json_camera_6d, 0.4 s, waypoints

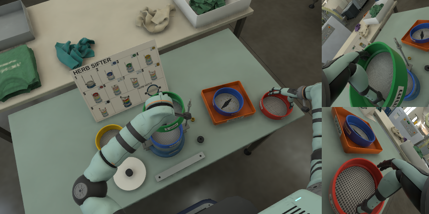R 591 -31 1117, 3 46 89, -72 -61 34, 81, tips 13 -18 99, 18 97 100, 3 97 101. L 21 26 821, 12 56 82, 10 82 -57, 81, tips 1 17 97, 20 -110 89, 2 -111 91. Base. Camera 1062, -3 -46 -89
{"right": {"position": [0.591, -0.031, 1.117], "rotation": [-0.695, 0.645, -0.317, -0.718, -0.608, 0.339], "gripper": 0.081, "thumb": [0.013, -0.018, 0.099], "index": [0.018, 0.097, 0.100], "middle": [0.003, 0.097, 0.101]}, "left": {"position": [0.021, 0.026, 0.821], "rotation": [0.987, -0.153, -0.039, 0.103, 0.816, -0.569], "gripper": 0.081, "thumb": [0.001, 0.017, 0.097], "index": [0.020, -0.110, 0.089], "middle": [0.002, -0.111, 0.091]}, "base": [0.000, 0.000, 0.000]}

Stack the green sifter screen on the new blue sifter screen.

{"right": {"position": [0.591, -0.031, 1.117], "rotation": [-0.695, 0.645, -0.316, -0.718, -0.608, 0.338], "gripper": 0.081, "thumb": [0.013, -0.018, 0.100], "index": [0.018, 0.096, 0.100], "middle": [0.003, 0.097, 0.101]}, "left": {"position": [0.029, 0.065, 0.915], "rotation": [0.986, -0.160, -0.051, 0.101, 0.807, -0.582], "gripper": 0.081, "thumb": [0.013, 0.050, 0.061], "index": [0.019, -0.120, 0.081], "middle": [0.005, -0.133, 0.069]}, "base": [0.000, 0.000, 0.000]}
